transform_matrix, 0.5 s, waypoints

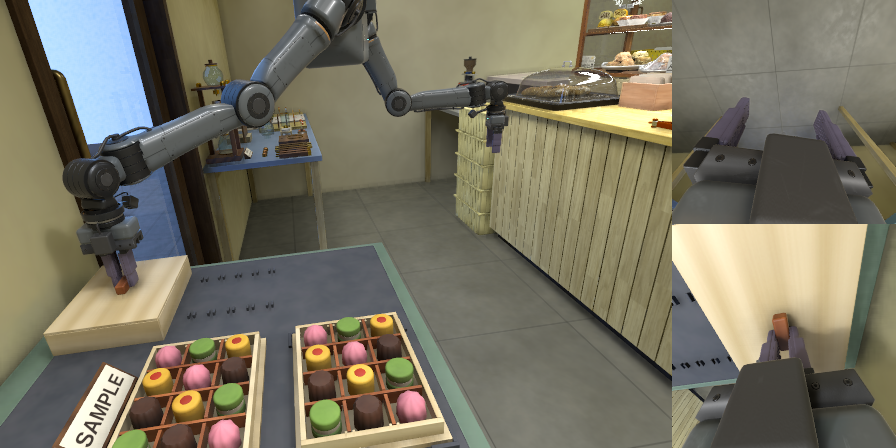R -363 -707 992, 0 0 -100, -97 -26 0, 17. L 542 286 990, 0 0 -100, 0 -100 0, 94. Base. Camera 179 -1330 1369, -16 91 -39, 99 14 -8
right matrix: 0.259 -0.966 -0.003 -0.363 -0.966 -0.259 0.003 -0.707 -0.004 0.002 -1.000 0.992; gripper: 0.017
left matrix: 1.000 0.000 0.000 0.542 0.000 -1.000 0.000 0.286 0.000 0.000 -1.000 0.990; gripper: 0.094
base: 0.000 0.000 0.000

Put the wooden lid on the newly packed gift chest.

right matrix: 0.259 -0.966 0.000 -0.342 -0.966 -0.259 0.000 -0.716 0.000 0.000 -1.000 1.054; gripper: 0.000
